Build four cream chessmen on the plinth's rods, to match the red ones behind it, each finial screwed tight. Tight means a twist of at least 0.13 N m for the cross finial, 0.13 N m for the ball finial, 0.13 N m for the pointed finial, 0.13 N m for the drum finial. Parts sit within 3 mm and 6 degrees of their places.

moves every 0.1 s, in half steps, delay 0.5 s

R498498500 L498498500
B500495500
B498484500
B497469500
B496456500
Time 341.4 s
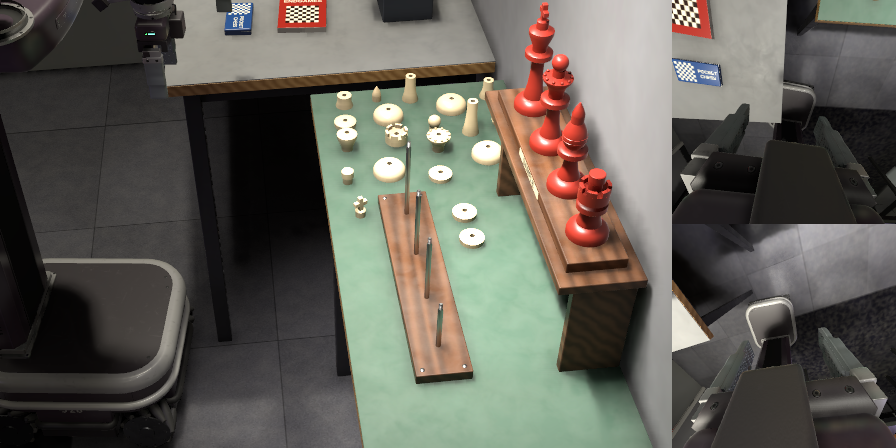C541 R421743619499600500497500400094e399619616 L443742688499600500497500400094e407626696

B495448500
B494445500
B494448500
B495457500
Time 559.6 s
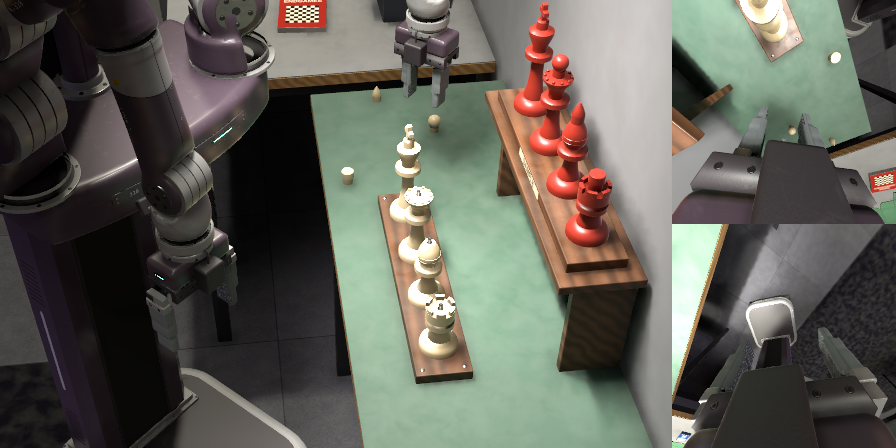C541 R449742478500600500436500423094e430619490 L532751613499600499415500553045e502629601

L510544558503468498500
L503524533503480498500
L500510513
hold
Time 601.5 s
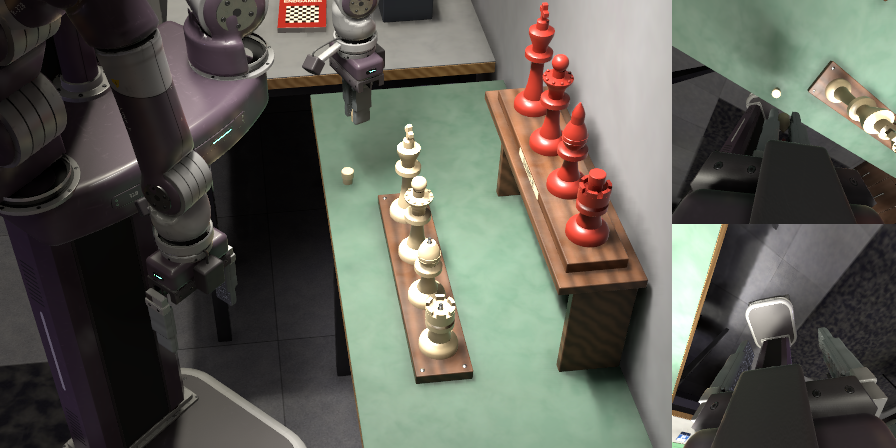C541 R449742478499600500436500423094e430619490 L503752600501600501552500415017e490627598

L548474382497428500500
L551474382494422499500
L550476385494416499500
L548486389494414499500
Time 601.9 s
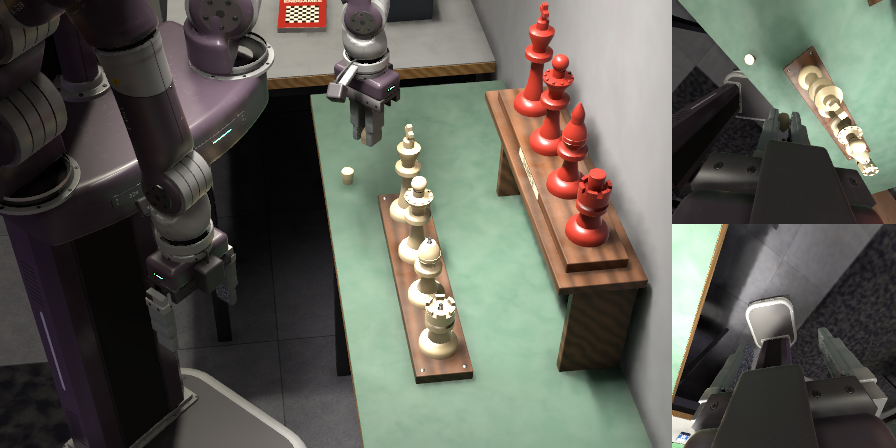C541 R449742478499600500436500423094e430619490 L507747579500600501577501437017e489623582

L548498395497416500500
L538514412497426500500
L530530431497438500500
L518540458496464498500
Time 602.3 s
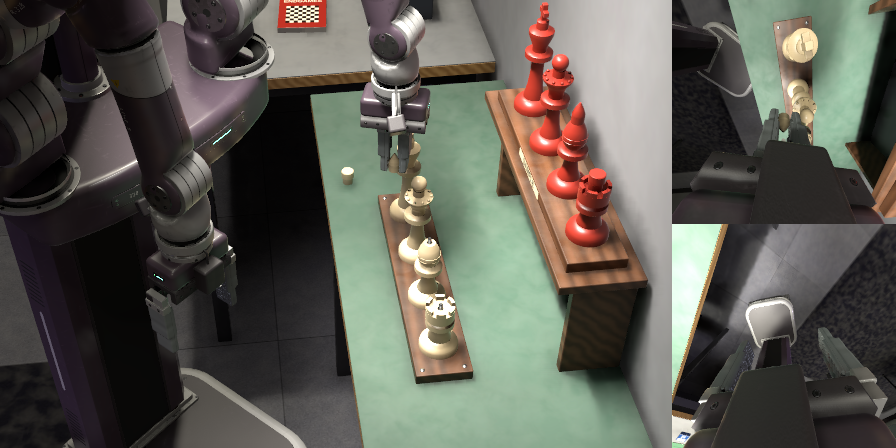C541 R449743478499600500436500423094e430619490 L518742555500600501599500486017e490622569

L508538481
L502524493499498498500
hold
hold
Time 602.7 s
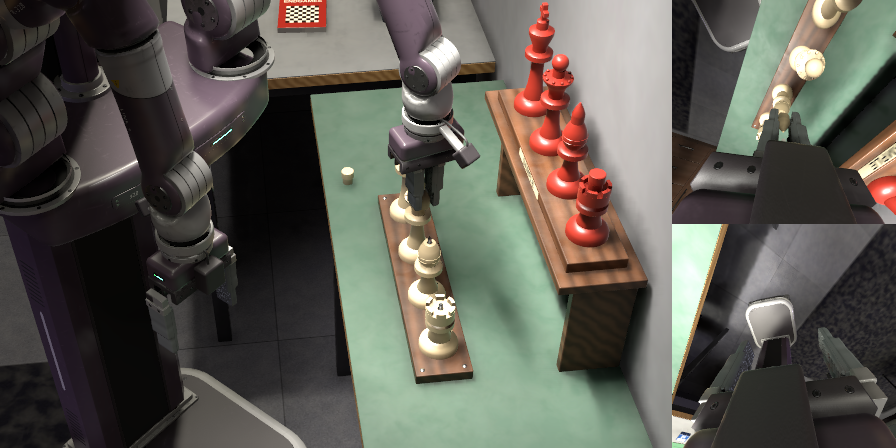C541 R449743478499600500436500423094e430619490 L526744534499600501590500543017e494627557

hold
L497508500
L497518500
L498514501
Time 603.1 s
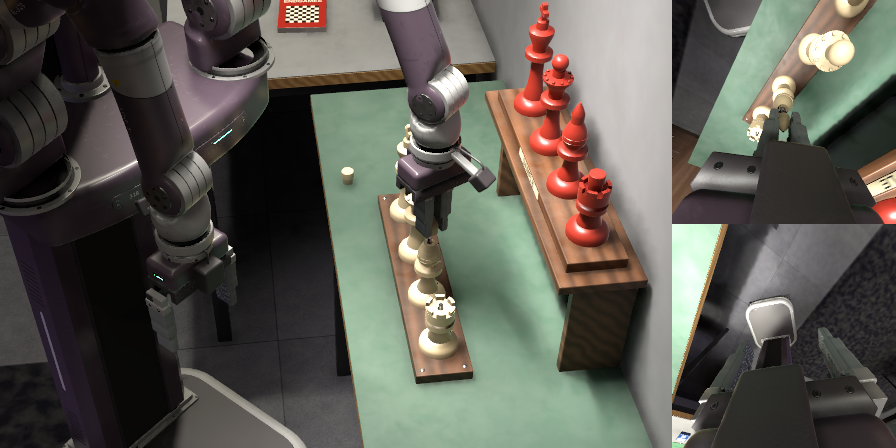C541 R449742478499600500436500423094e430619490 L528750530500600500586500552017e499633552

L500506500
hold
hold
L498500501
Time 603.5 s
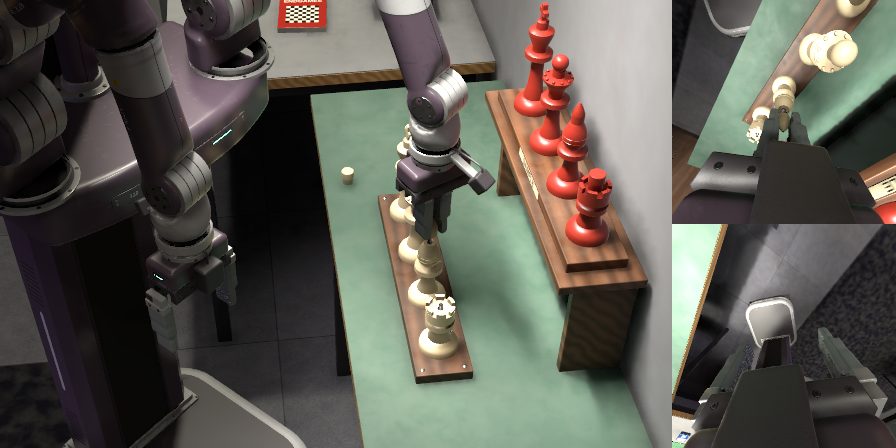C541 R449743478499600500436500423094e430619490 L528752530500600500586500552017e499634551

hold
hold
hold
hold
L498498501
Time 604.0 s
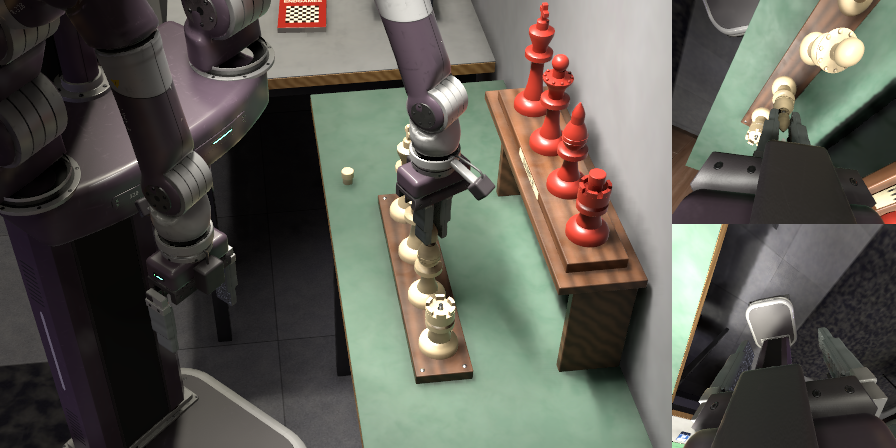C541 R449743478499600500436500423094e430619490 L528753529500600500586500552017e500636551

L498494501
L497492502
L495494504
L495498504
L497500502
L497502502
L498504501
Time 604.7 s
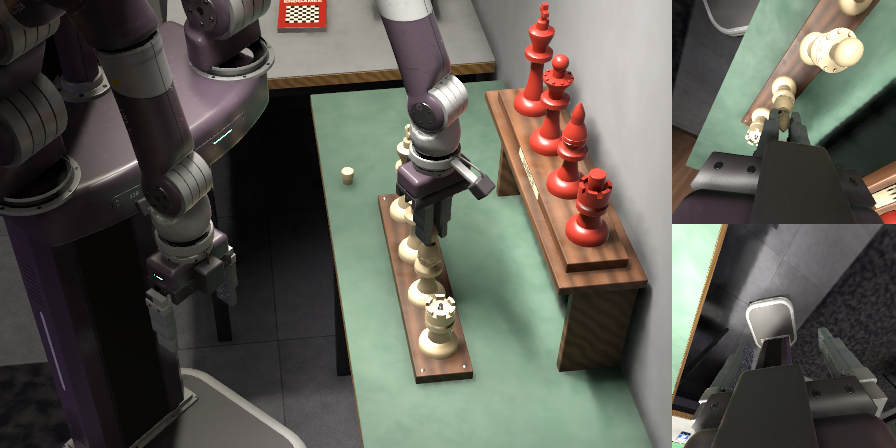C541 R449743478499600500436500423094e430619490 L528753529500600500586500552017e500636551

L498506501
L498504501
L498504501
hold
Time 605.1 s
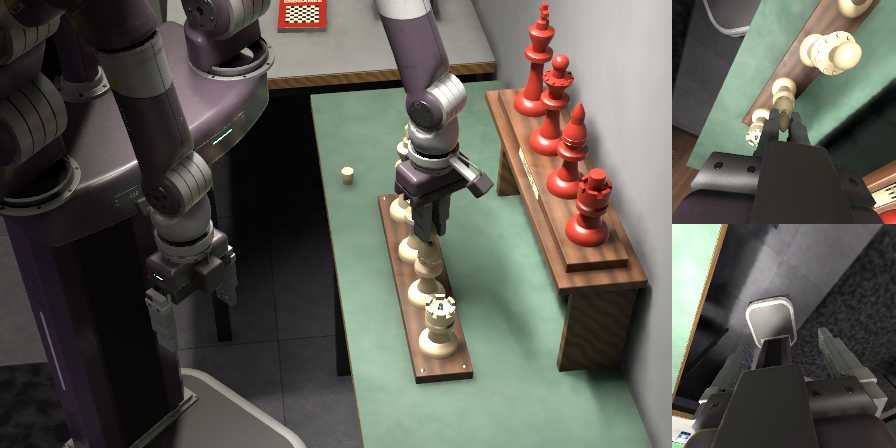C541 R449743478499600500436500423094e430619490 L528753530500600500586500552017e500635551

L497502500
L497502500
L498502501
L498498501
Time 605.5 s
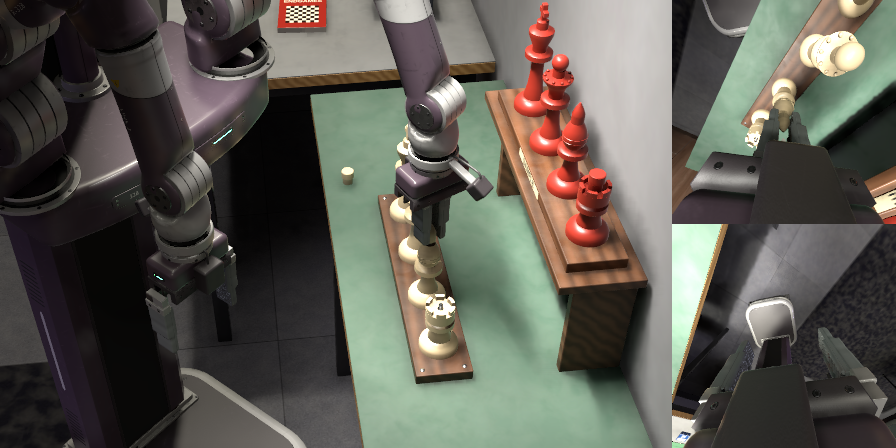C541 R449743478499600500436500423094e430619490 L528754530500600500586500552017e500636551

hold
hold
hold
hold
hold
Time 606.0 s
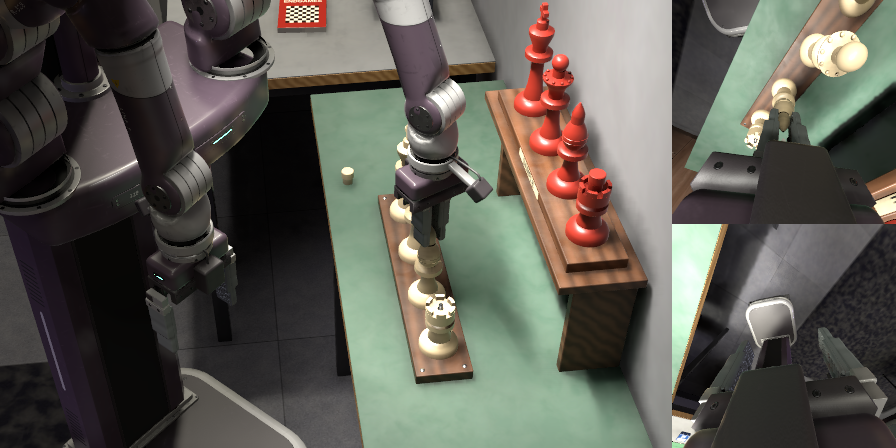C541 R449743478499600500436500423094e430619490 L528755530500600500586500552017e500637550

L497498500500528500490
L499500498500560500500
L499500498500586500500
L499500498500604500500
L499500498500612500500
L499500498500614500500
L499500498499614498500
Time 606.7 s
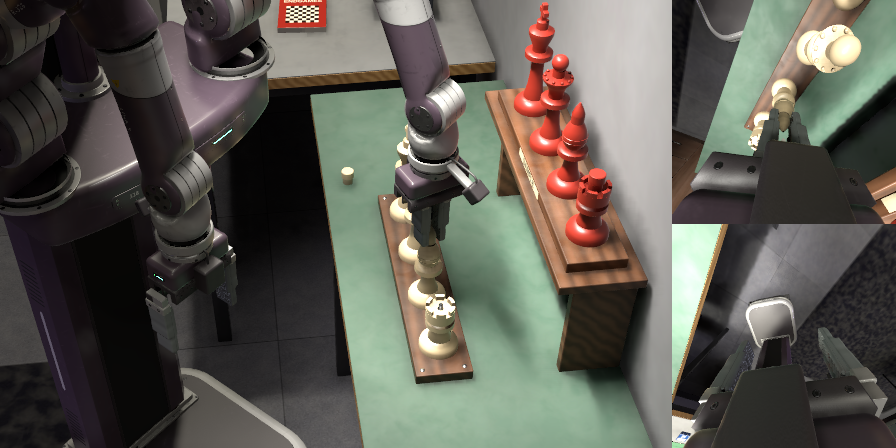C541 R449743478499600500436500423094e430619490 L528755530500600500592500539017e500637551

L499500498499614498500
L499500498502612499500
L498500497502614499500
L498500497500614500500
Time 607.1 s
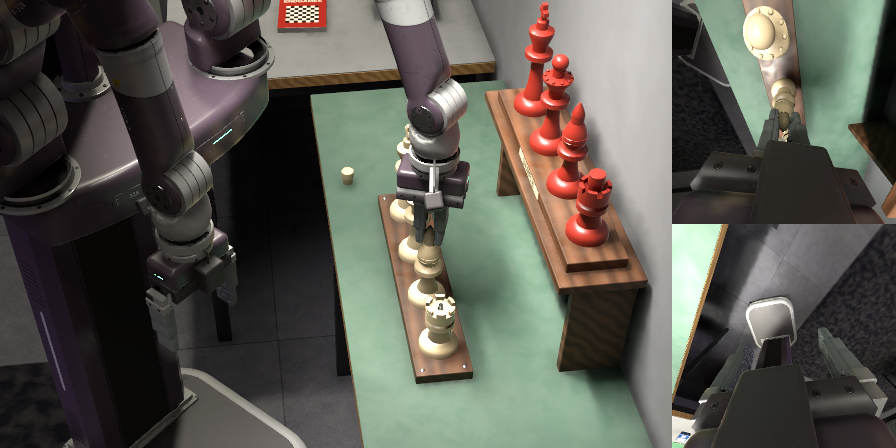C541 R449743478499600500436500423094e430619490 L528755530500600500593500464017e501637550

L498500497500614500500
L498500497500614500500
L498500497500608500500
L498500497500580500500
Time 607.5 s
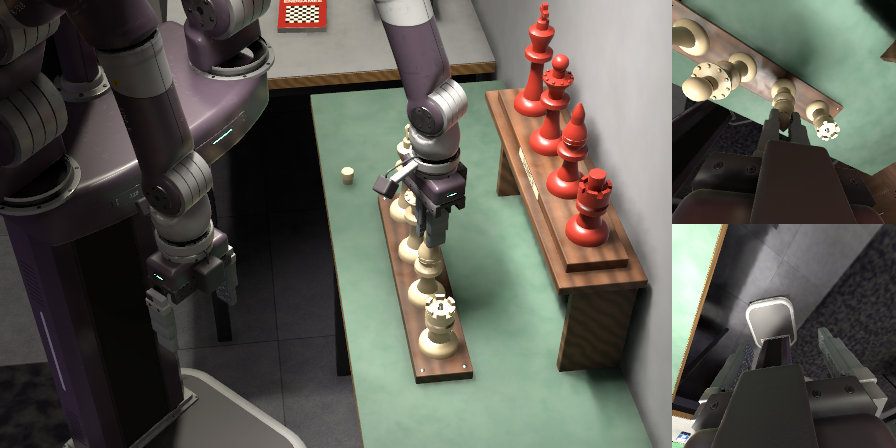C541 R449743478499600500436500423094e430619490 L529755530500600500534500406017e501637550

L498500497500552500500
L498500497499540498500
L498500497499538498500
L498500497500538500500
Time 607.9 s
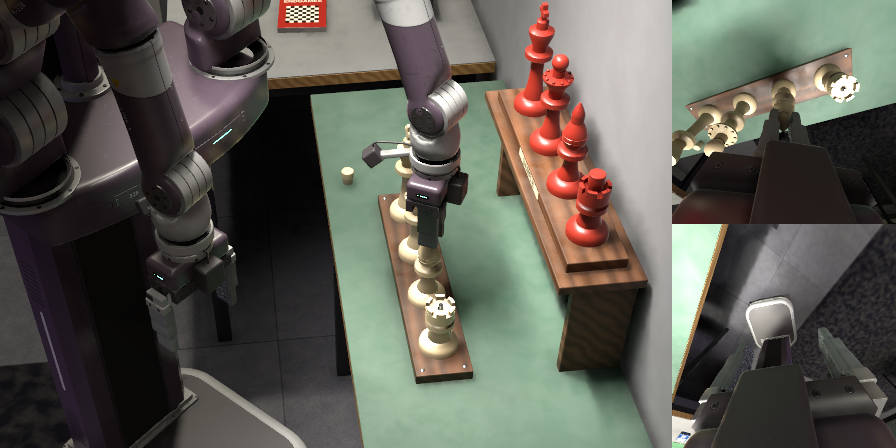C541 R449742478499600500436500423094e430619490 L528755530500600500451500413017e501637550

L498500497500542500500
L496500498499568498500
L496500498499598498500
L496500498502610499500
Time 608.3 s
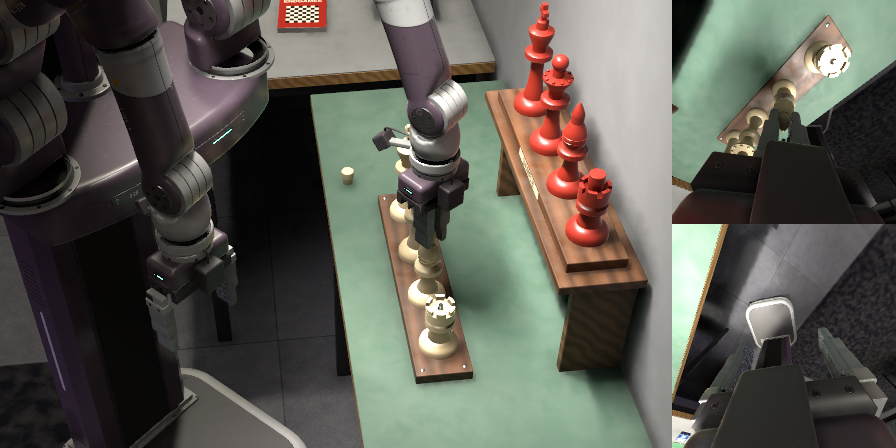C541 R449742478499600500436500423094e430619490 L528755529500600500421500439017e501637550

L496500498502612499500
L496500498500614500500
L496500498500616500500
L497500500499614498500
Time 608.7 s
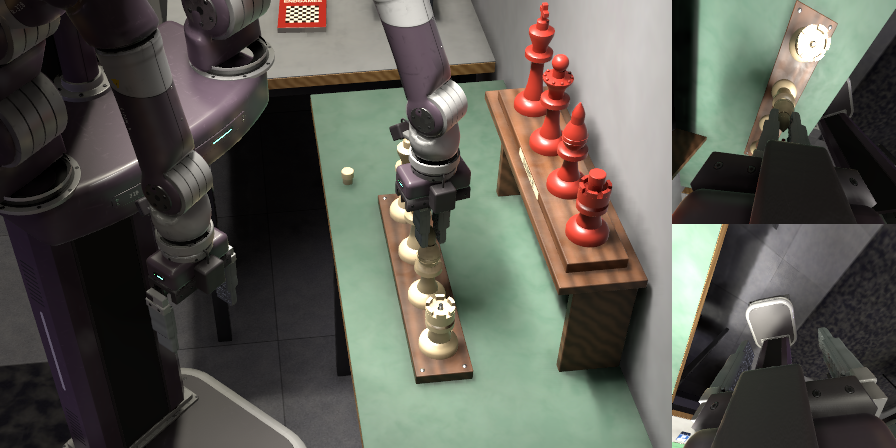C541 R449742478499600500436500423094e430619490 L528755529500600500402500479017e501637550

L497500500499612498500
L497500500500614500500
L497500500500608500500
L497500500499574498500
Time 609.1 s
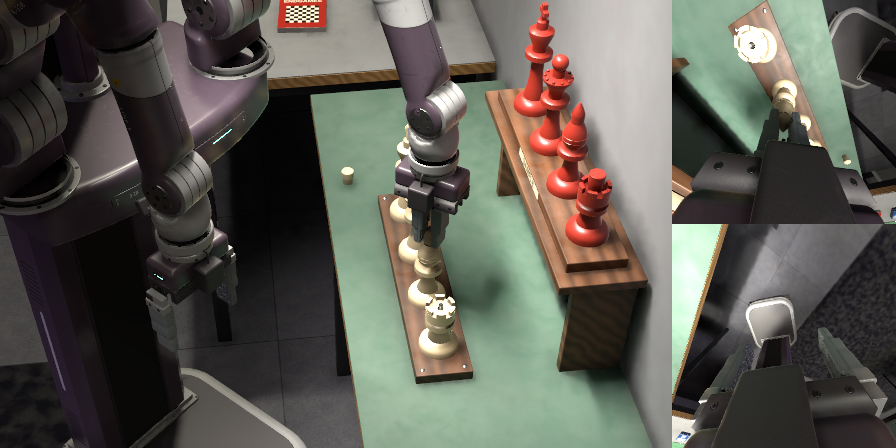C541 R449742478499600500436500423094e430619490 L528755529500600501420499560017e501637550

L497500500499542498500
L497500500500526500500
L497500500500522500500
L499500498500522500500
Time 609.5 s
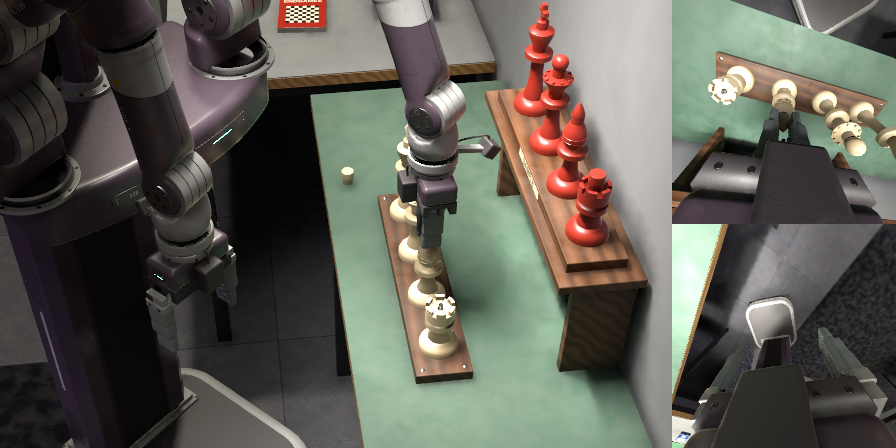C541 R449742478499600500436500423094e430619490 L528755530500600500491499600017e501637550

L499500498500520500513
L499500498500512500500
hold
hold
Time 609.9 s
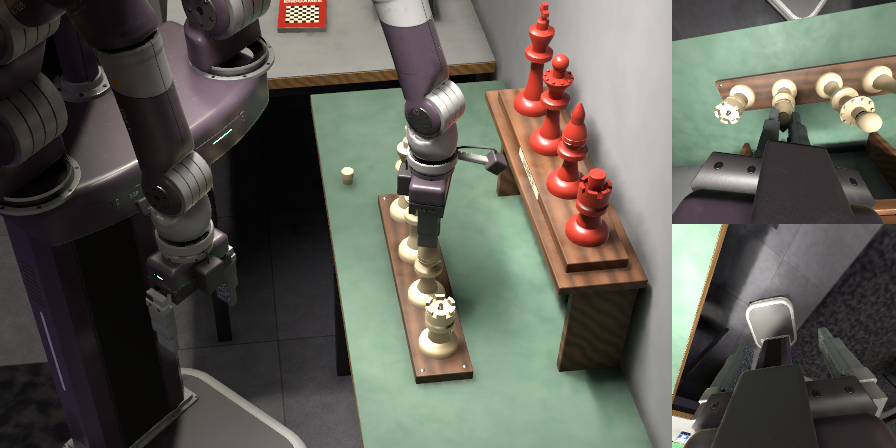C541 R449743478499600500436500423094e430619490 L528755530500600500524500597017e500637550

L497498502499496498500
L498498501499472498500
L500500500500444500500
L502500499498416501500
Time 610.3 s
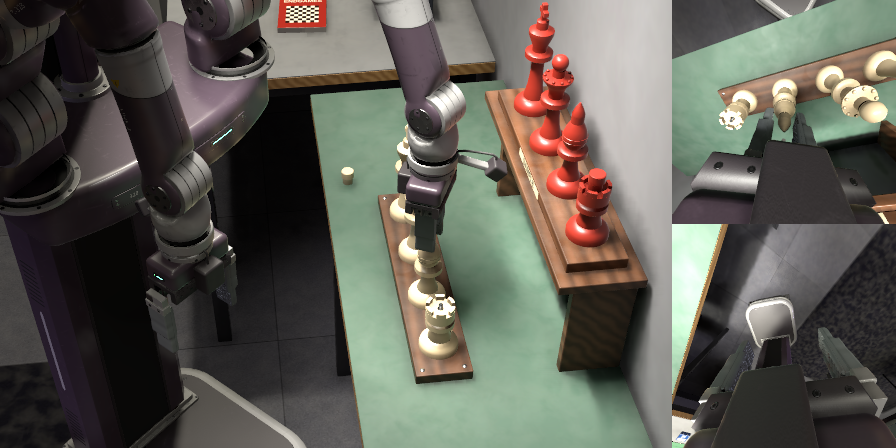C541 R449743478499600500436500423094e430619490 L528756529500600500535500594030e501637550

L500500500498396501500
L498498501500386500500
L497498502500388500500
L498498501500388500500
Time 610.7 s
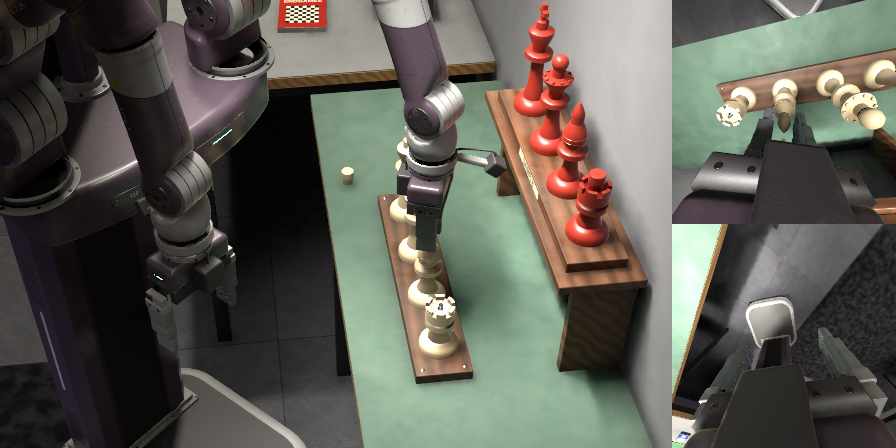C541 R449742478499600500436500423094e430619490 L528756529500600500515500599030e501637550

L498498501498388501500
L498498501498388501500
L498498501500388500500
L498498501500388500500
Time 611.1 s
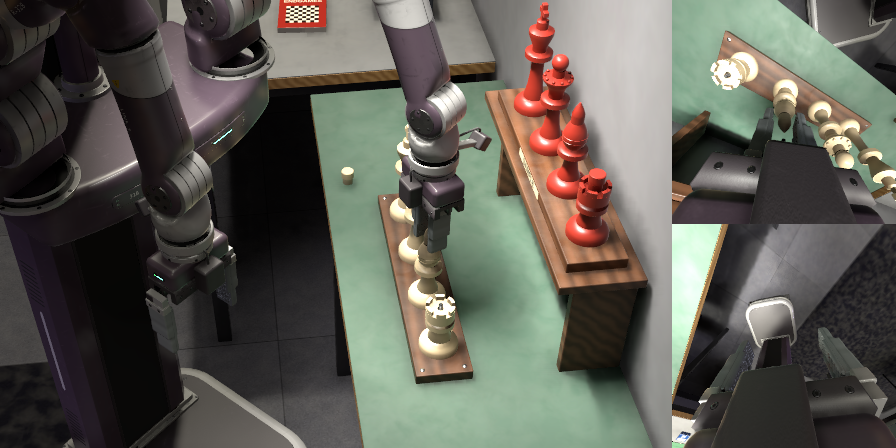C541 R449743478499600500436500423094e430619490 L528756529500600500438500579030e501637550

L497498500498386501500
L498500501498388501500
L498500501500388500500
L498498501500388500500
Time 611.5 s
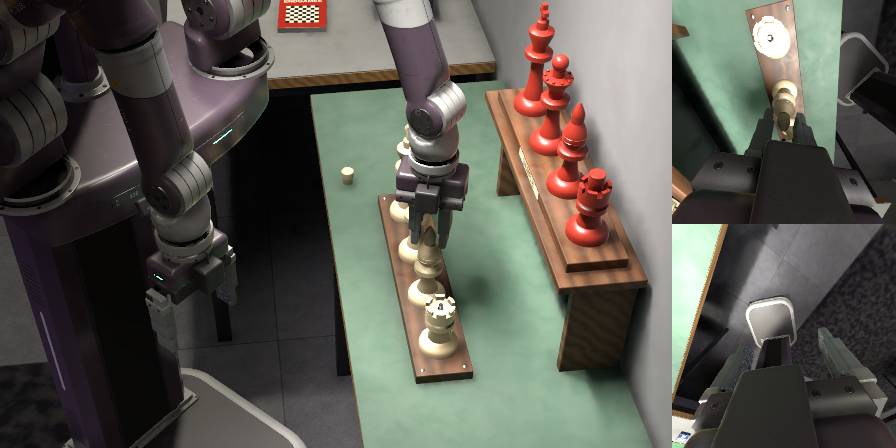C541 R449743478499600500436500423094e430619490 L528756529500600500401500516030e501637550

L498498501498388501500
L498498501498386501500
L498498501500386500500
L497498500500388500500
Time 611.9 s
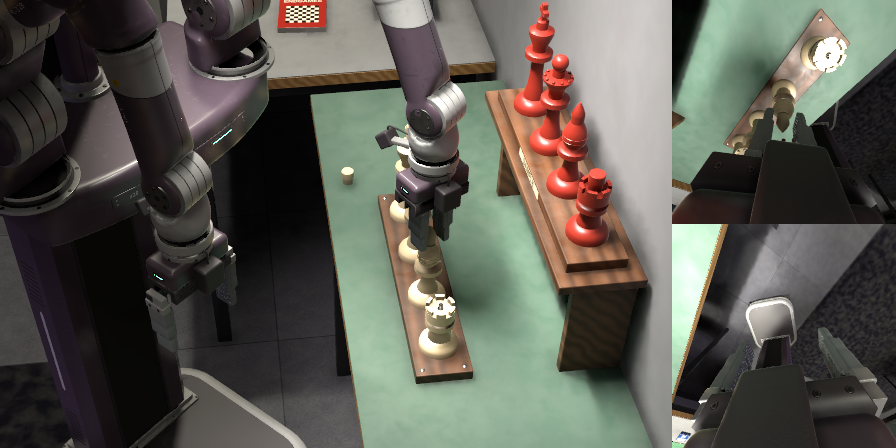C541 R449743478499600500436500423094e430619490 L528756529500600500423500436030e501637550

L497498500498390501500
L498498501497388500500
L498498501499386498500
L498498501500386500500
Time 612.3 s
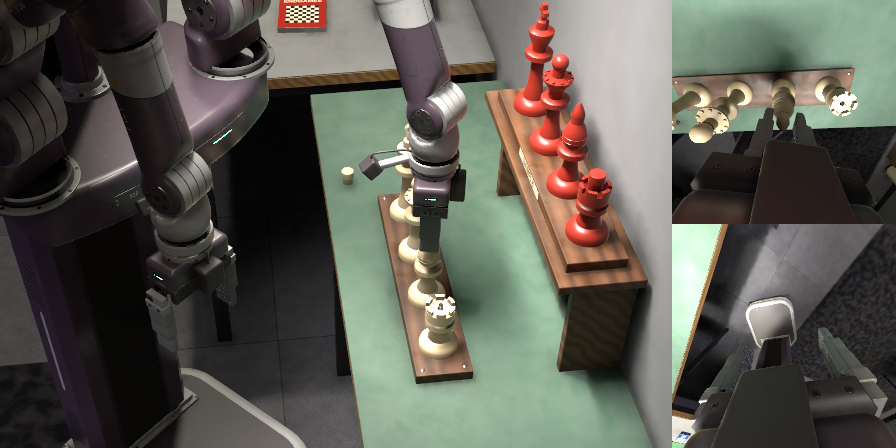C541 R449743478499600500436500423094e430619490 L528756529500600500498500400030e501637550

L498498501500390500500
L498500501500406500500
L498500501498428501470
L498498501500460500500
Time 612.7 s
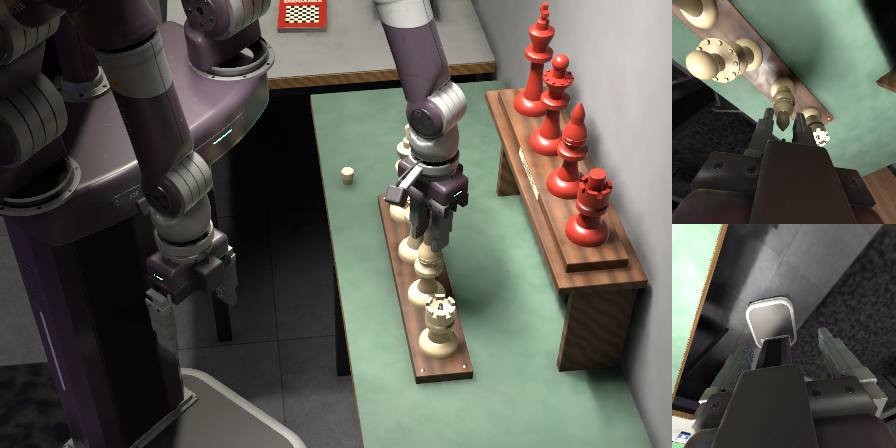C541 R449743478499600500436500423094e430619490 L528756529500600500573500432030e501637550

hold
hold
hold
hold
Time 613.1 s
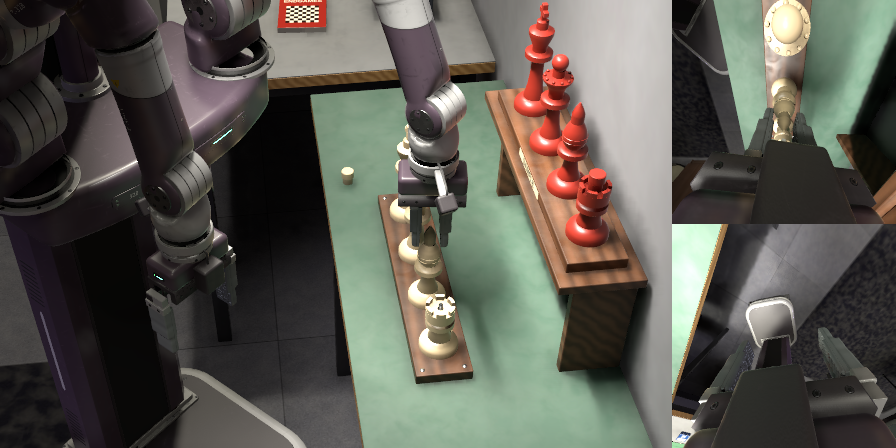C541 R449743478499600500436500423094e430619490 L528756529500600500600500506017e501637550

L498498501499528498500
L498498501499560498500
L498498501500586500500
L498498501502602499500
L498498501502610499500
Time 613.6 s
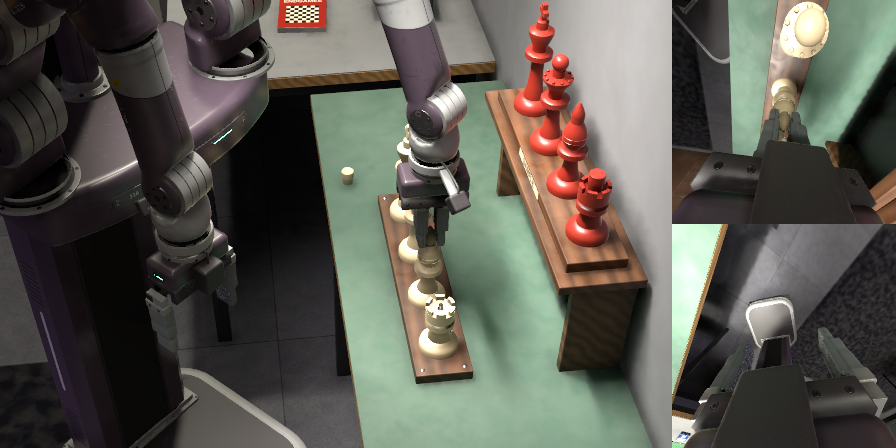C541 R449743478499600500436500423094e430619490 L528756529500600500599500512017e501637550

L498498501500614500500
L500498500500612500500
L500498500502614499500
L500498500502614499500
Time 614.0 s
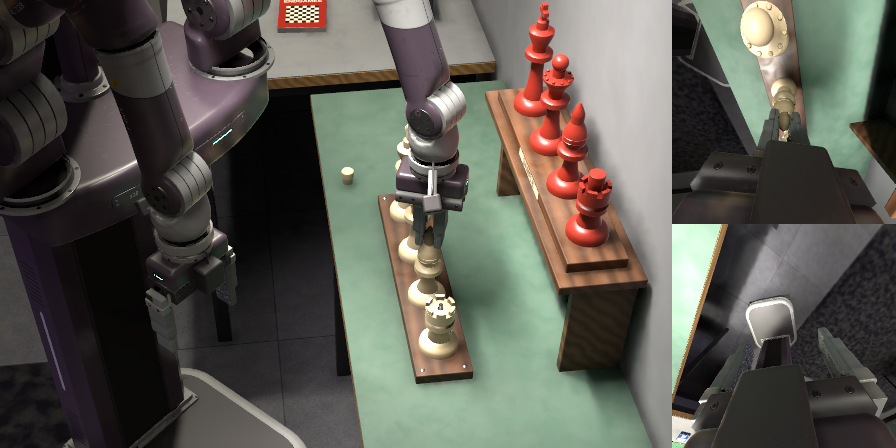C541 R449743478499600500436500423094e430619490 L528756529500600500593500463017e501637550

L500498500502614499500
L500498500500614500500
L500498497500614500500
L500498497500614497500
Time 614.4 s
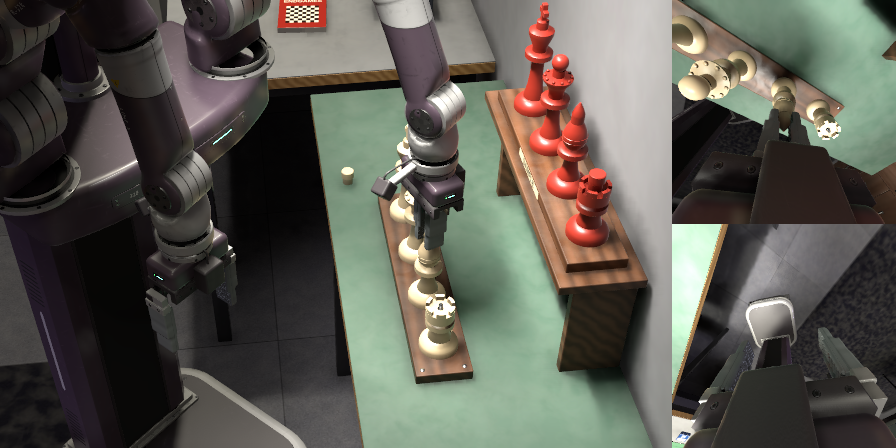C541 R449742478499600500436500423094e430619490 L528756530500600500534500406017e501637550

L500498497500614497500
L500498497500614497500
L499498496500612500500
L498498497500614500500
